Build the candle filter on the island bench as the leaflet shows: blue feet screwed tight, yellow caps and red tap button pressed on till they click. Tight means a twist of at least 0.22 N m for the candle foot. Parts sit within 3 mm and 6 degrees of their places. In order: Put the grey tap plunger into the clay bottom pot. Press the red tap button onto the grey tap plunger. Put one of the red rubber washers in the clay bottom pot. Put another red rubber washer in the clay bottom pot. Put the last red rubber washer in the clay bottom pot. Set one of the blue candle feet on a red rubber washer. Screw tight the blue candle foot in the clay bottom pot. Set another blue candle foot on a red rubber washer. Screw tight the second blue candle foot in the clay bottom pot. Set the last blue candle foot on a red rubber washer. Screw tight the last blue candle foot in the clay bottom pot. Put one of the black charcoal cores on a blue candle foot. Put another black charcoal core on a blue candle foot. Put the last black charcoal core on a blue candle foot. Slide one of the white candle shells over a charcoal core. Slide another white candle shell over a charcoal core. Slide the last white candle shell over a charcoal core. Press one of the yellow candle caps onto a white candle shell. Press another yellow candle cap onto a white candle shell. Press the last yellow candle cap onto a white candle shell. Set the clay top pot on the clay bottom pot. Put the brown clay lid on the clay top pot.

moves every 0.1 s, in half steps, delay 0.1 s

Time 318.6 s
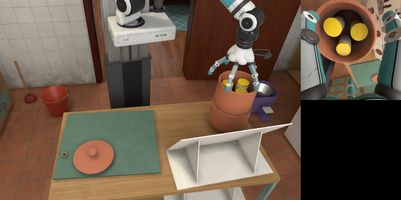C543 R579656456500600501408500460158t500399640i596469640m559582640r441581640l404469640e514548518

R447496484
R475498496
hold
hold
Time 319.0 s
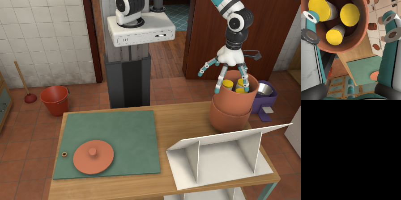C543 R575656454500600499408500460158t500399640i596469640m559582640r441581640l404469640e511545518

hold
R481472495t500504503i495502503m499498502r502498502l504501502
R460452489t500508505i491503505m497495504r504495504l507502505
R432474480501508498500t500510506i489504506m495492506r505493506l510503506
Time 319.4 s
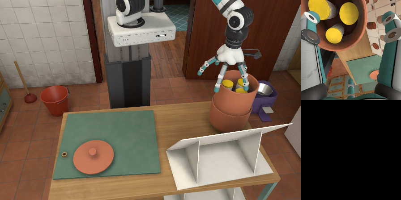C543 R570650452500600499408500461158t500404643i591471643m558579642r443579642l408470643e507543520

R410514472500516500500t500511504i488504504m493491505r506491505l511503505
R399538466500520500500t500509502i490503502m493490503r507491503l511504502
R399540466500522500500t500506501i491503501m493491502r507491502l510503501
R401542468500524500500t500503500i491502500m494492500r506492500l509503500
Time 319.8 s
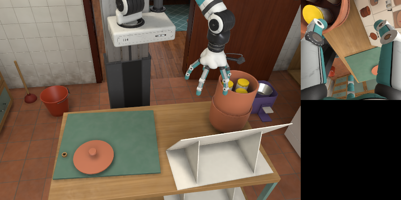C543 R549658445500600500403500475152t500415647i578475647m549567647r451568647l422475646e500541517

R401542468499526502500t500502500i491503500m495493500r506492500l509503500
R400542469499524502500t500504500i490503500m494492500r506492500l510503500
R400540469500524500500t500507500i490503500m494492500r506492500l510503500
R401540468500524500500t500509500i489503500m494491500r506491500l511503500
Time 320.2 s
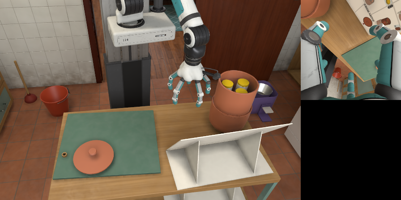C543 R531666439500600500400500491134t500420647i567478647m543559647r457559647l432478646e494542512

R401542468499524502500t500510500i489504500m493491500r507491500l511504500
R401542468499524502500t500510500i489504500m493491500r507491500l511504500
R401540468500524500500t500510500i489504500m493491500r507491500l511504500
R400540469500524500500t500509500i489504500m493491500r507490500l511504500
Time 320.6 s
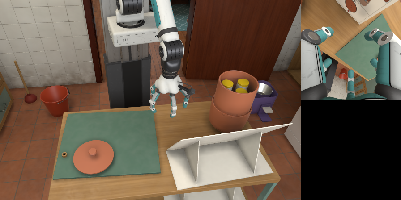C543 R507677431501600500401500512105t500434647i553483647m534547646r466547647l447483646e488545505

R401540468499524502500t500509500i489504500m493490500r507490500l511504500
R401542468499524502500t500510500i489504500m493490500r507490500l511503500
R401542468499524502500t500510500i489503500m493490500r507490500l511503500
R401542468499524502500t500510500i488503500m493490500r507490500l511503500
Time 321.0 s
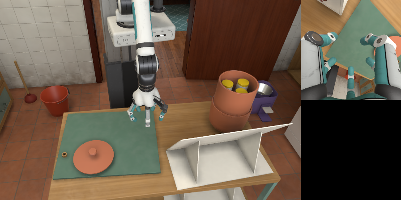C543 R488685424500600501404500527081t500444647i542487647m527537647r474537647l458486647e480551496

R401540468497524500500t500510500i488503500m493490500r507490500l511504500
R402540469498524499500t500510500i489503500m493491500r507491500l511504500
R402540469500524500500t500511500i495502500m497496500r503496500l505502500
R402542469499524502500t500511500i496502500m497496500r503496500l505501500
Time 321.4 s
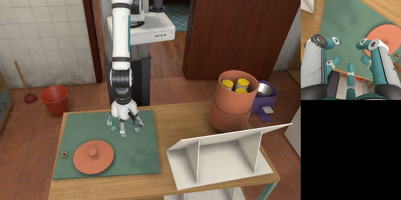C543 R467694417501600500410501544056t500457647i529490647m519527647r481526647l470490647e470559488

R402542469499524502500t500511500m498497500r502497500l503501500
R402542469499524502500t500505500m500499500r500499500l501500500
R404540470499524502500t500509497i488504495m492489495r508489495l513504495
R414536473499522502500t500502500i500500499m499499500r501499500l501500500
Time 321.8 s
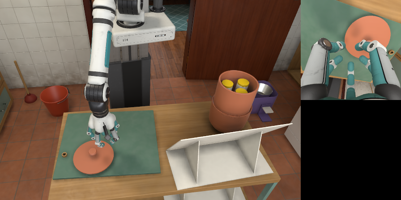C543 R446704410500600500420500560043t500468646i525492646m517523646r483523646l474491646e459570482

R432528477499518502500t500502500i501500500
R461514487t500507498i493502497m495493497r505493497l508503497
Rt500502500i503499501m502502501r498502501l497499501
R500498503
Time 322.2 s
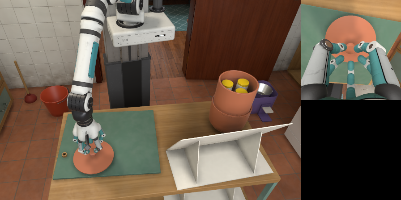C543 R437708406500600500425500566033t500473645i523493645m514519645r486519645l478493645e454576479

hold
hold
hold
R503498502
hold
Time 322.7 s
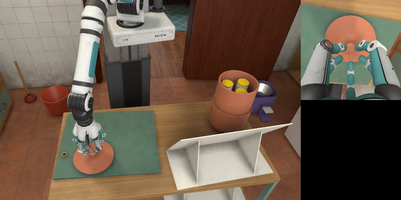C543 R437708406500600500425500566041t500472646i527491646m517523647r483523647l473491647e454576479

R503498502
hold
hold
hold
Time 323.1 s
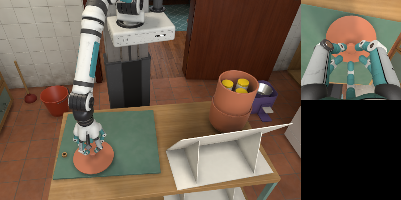C543 R437708407500600500425500566041t500472646i527491646m517523647r483523647l473491647e454576479

R499516502
R499536502500502500500
R498542503
R499536502
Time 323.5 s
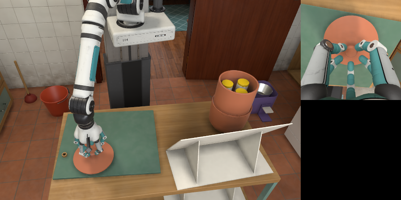C543 R437714407500600500425500567041t500472646i527491646m517523647r483523647l473491647e454580477

R499528502
R500522503
R500510503
hold
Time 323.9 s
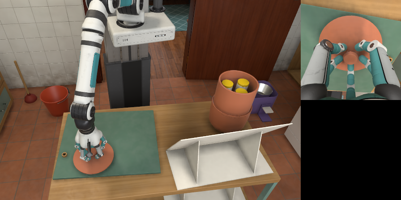C543 R437719407500600500425500567041t500472646i527491646m517523647r483523647l473491647e453583476

hold
Rt500501500i499500500m499499500r501499500l502501500
Rt500504500i496501500m497496500r503496500l505502500
hold
Rt500504501i496501501m497496500r503496500l505502500
Rt500504501i496501501m497496500r503496500l505502500
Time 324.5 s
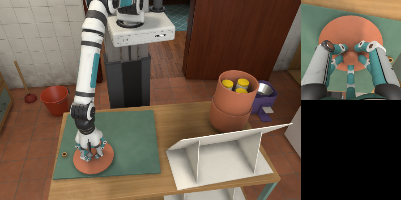C543 R437719407500600500425500567033t500475646i524492646m515520647r486519647l477493647e453583476

Rt500505500i496501500m497496500r503496500l505502500
Rt500506500i494502500m497496500r503496500l505501500
Rt500506500i494502500m496495500r504495500l505501500
Rt500500499i495502500m496495500r504495500l506502500
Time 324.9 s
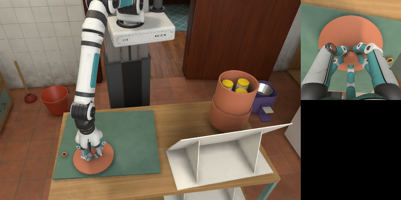C543 R437719407500600500425500567022t500481648i518494647m511515647r489515647l482494647e453583476

Rt500499499i494502499m496495499r501499499l501500499
Rt500503499i498501499m498498499r502497499l503501499
Rt500517492i481506488m488484487r512483487l520507487
R502498501t500527484i469510476m481474475r521472475l533511475
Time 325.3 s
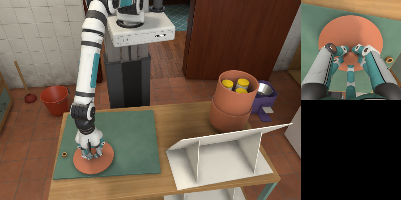C543 R437719407500600500425500567018t500482647i516495647m510513647r490514647l484494647e453583476

Rt500526483i468511474m480472473r521471473l534511473
R502492501498500499500
R502482501t500524485i469510476m480473475l532510475
R499468502t500523485
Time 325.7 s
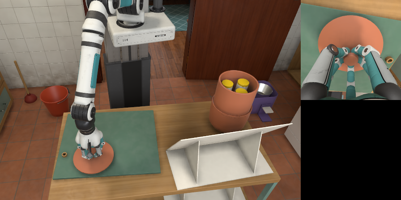C543 R437719407500600500425500567016t500484646i514495646m509513646r490513646l485495646e454583476

R499450502t500524484i467510474m479471472r522470471l534511472
R499438502t500527481i464511469m477468467r524467466l537512467
R500454503t500530478i461512464m475466462r525465461l540513462
Rt500531476i460513461m474465459r526464458l541513460
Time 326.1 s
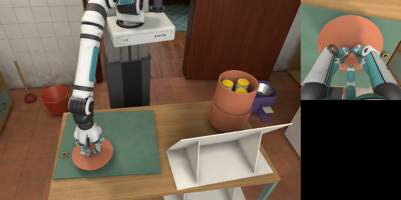C543 R437709407500600499425500567015t500485645i514496646m509513646r491513646l485495646e454576479

hold
Rt500530477i460512462
R505490504
R523472510500496500500
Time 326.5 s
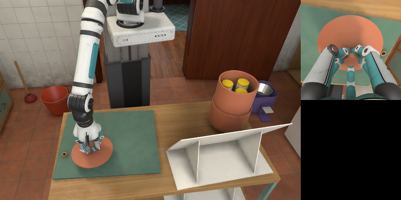C543 R437709407500600500425500567015t500485645i514496645m509513646r490513646l485496646e454576479

R545454517500492500500
R569444526499486502500
R586444533499480502500
R594446533502478501500
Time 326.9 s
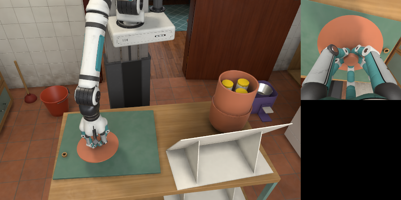C543 R451699411499600499419500559015t500485645i514496645m509513646r490513646l485496646e462565484

R592448535502478501500
R591446533500478500500
R590446535500478500500
R591446533502478501500
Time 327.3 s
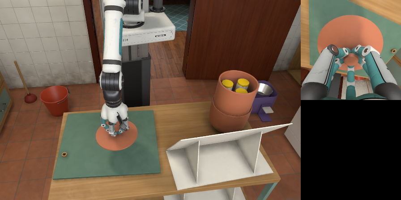C543 R468690417499600499412499547015t500485645i514496645m509513646r490513646l485496646e472555492

R591446533502478501500t500529478l541514461
R591448533500480500500
R591448533500480500500
R591450533502478501500
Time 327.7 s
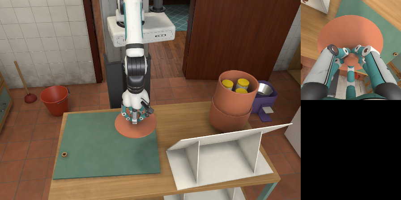C543 R490679425497600499405498530015t500485645i514496645m509513646r491513646l485496646e481547501

R591450533502478501500
R591452533501478498500
R591452533501478498500
R591452533500478500500
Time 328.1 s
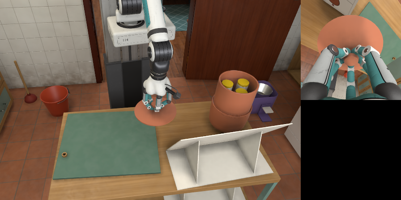C543 R508670431497600499401497516015t500485645i514496645m509513646r491513646l485496646e488543509

R592454532500478500500m475464458r527464457
R592454535502478501500
R592456535502480501500
R592458535500480500500
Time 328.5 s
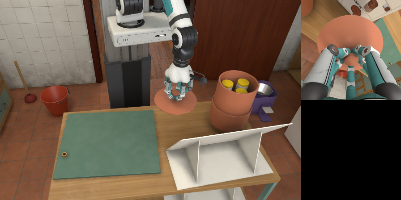C543 R531660439496600499400496498015t500485645i514496645m509513646r491513646l485496646e494541515

R592458535500478500500
R592458535500478500500
R594460533503478500500
R594462533503478500500
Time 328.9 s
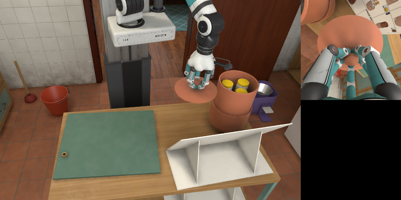C543 R552652446495600499402495481015t500485645i514496645m509513646r491513646l485496646e501541519

R594462536500480500500
R594462536500480500500
R594462536502478501500
R592462535502478501500
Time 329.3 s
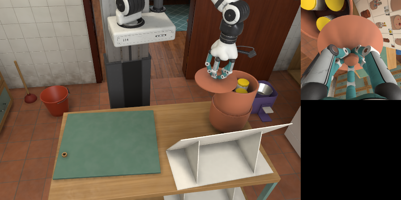C543 R570646452494600498405494468015t500485645i514496645m509513646r491513646l485496646e509543521

R592470535500480500500t499529479m474464457r526463457l540514461
R585494531501488498500
R572524529
R545548517
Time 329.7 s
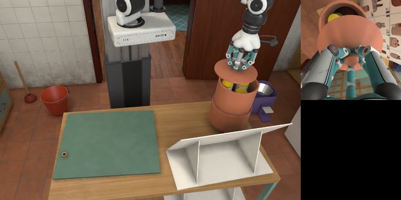C543 R592645460494600499410494457015t500485645i514496645m509513646r491513646l485496646e519549520

R518554509
R500534503498500499500
hold
hold
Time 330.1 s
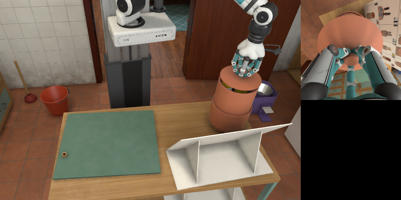C543 R595654461494600498410494457015t500485645i514496645m509513646r491513646l485496646e522552519

hold
R499494502
hold
R496498502
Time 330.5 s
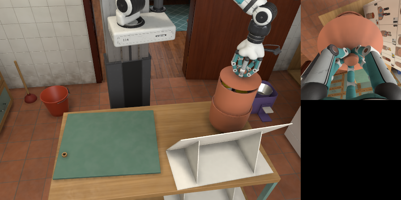C543 R595653461494600498410494457015t500485645i514496645m509513646r491513646l485496646e522553519

R495504503t499528480i461513462l540515461
R495510503
R498512503
R499512502
